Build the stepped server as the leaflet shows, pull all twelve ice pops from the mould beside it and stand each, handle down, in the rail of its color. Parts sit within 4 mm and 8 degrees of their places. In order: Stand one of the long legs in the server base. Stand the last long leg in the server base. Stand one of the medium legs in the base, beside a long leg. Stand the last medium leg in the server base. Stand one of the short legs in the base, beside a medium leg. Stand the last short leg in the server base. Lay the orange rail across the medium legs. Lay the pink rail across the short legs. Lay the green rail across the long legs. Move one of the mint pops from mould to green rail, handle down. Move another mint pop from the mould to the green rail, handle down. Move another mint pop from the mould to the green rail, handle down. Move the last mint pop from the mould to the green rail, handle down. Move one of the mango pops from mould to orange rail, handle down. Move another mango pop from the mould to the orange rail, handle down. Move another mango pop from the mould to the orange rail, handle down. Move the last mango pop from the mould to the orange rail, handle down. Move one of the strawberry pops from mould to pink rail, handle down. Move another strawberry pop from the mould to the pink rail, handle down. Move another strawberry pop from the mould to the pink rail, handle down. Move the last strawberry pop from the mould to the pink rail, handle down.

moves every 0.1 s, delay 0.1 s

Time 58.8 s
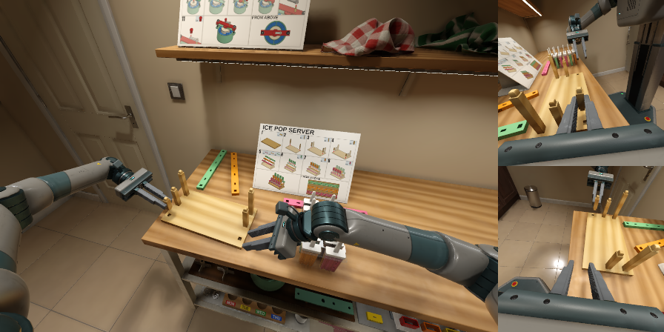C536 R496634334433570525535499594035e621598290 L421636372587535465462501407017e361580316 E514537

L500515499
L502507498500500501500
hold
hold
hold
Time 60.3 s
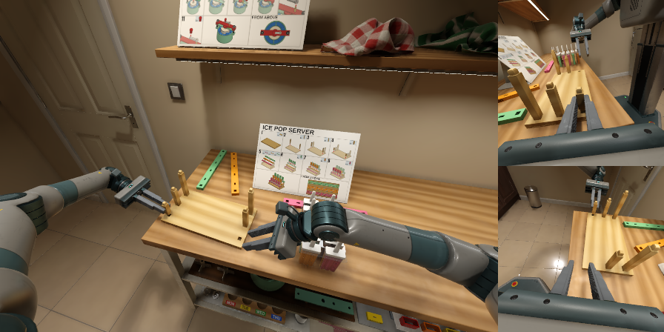C536 R496633334433570525535499594035e621598290 L418643373589531467465500406017e365585318 E514537

L502502499
L502504499
L502504499
L501505498
L501505498
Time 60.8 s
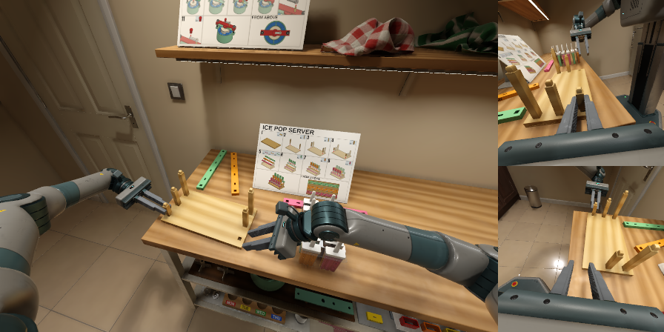C536 R496633334433570525535499594035e621598290 L419644373589531467465500406017e365586319 E514537

L501505498
L501506499
L502506499
L501504499
L501503499
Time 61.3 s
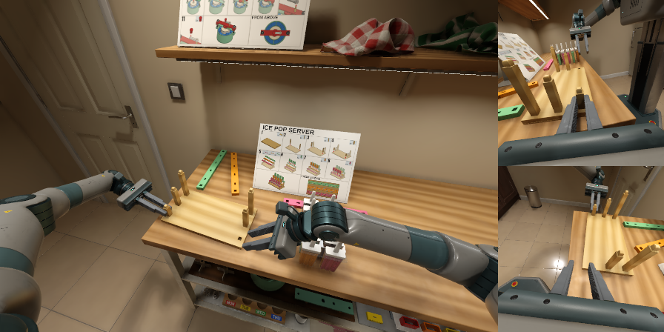C536 R496634334433570525535499594035e621598290 L419647373589531466465500406017e367588319 E514537

hold
hold
R506495499501497499500 L501502499500500501519
R514489498504493497500
R528478498508485493500 L500500499
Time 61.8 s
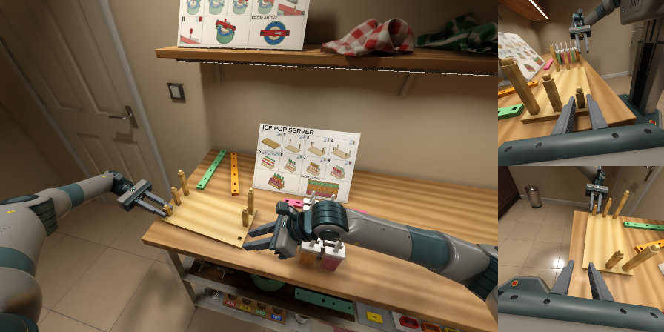C536 R497633334433570525533499594035e621598290 L419648373589531466465500406036e368588320 E514537

R542468496512479489500 L498497499
R554459496515473486500 L493494500
R561455496517470484500 L487491503
R566455497517469483500 L478487504
R569457499518469481500 L472485503
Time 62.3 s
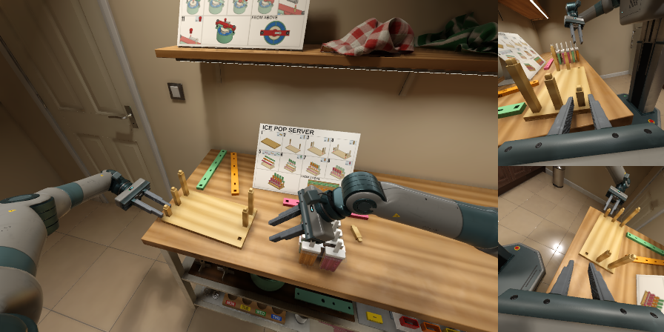C536 R516618333440578518498476597035e633578288 L416646374589532467465500406036e368588320 E514537

R573461500518471480500 L472487489
R575464502519472479500e525458472 L478491472e474486478
R577470504519474478500e524464469 L481495452e457479460
R577477506520475477500e522471469 L484497442
R574492510521476476500e519484469 L487498448
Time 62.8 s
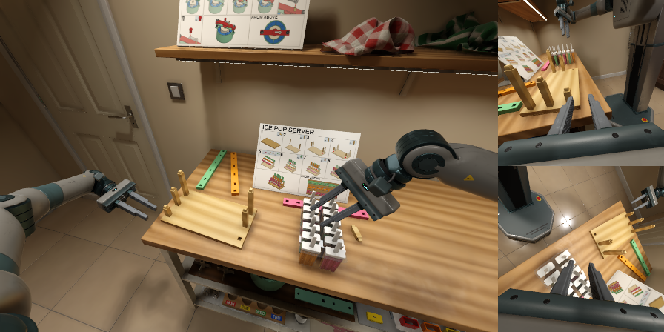C536 R547603334457588519451460577035e645558276 L405643365589532467465500406036e361584315 E514537

R570506515522477475500e517494471 L492499461
R564523519523478474500 L496499479
R558534522523479474500
R552545523524479473500 L500499497
R547552524525480473500
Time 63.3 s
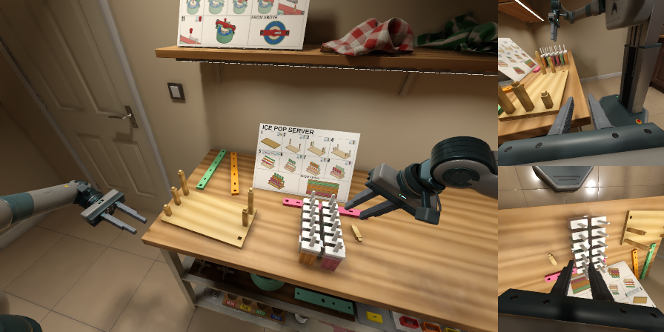C536 R575609341481590538416465541035e653556263 L402643353589532467465500406036e350577303 E514537

R544558525525480473500
R540560524525481474500
R535558522522483477500
R528554517519486481500
R518543511512491488500
